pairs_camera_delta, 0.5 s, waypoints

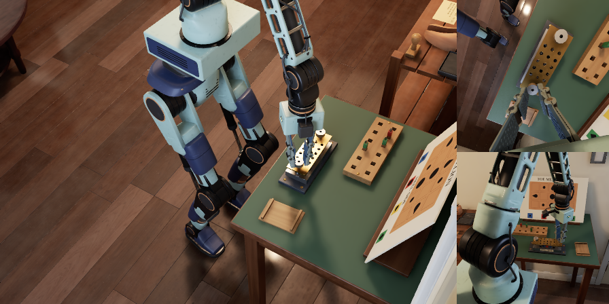R 182 16 1389, 7 66 74, 99 -16 5, 23. Base. Camera 1163, -6 -64 -76

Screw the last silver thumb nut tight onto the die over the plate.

position x=-4 y=+0 z=+6 rotation rx=+0.4 ry=-0.3 rz=+0.3 grip=-8 | base forward=+0 left=+0 turn_left=+0.0
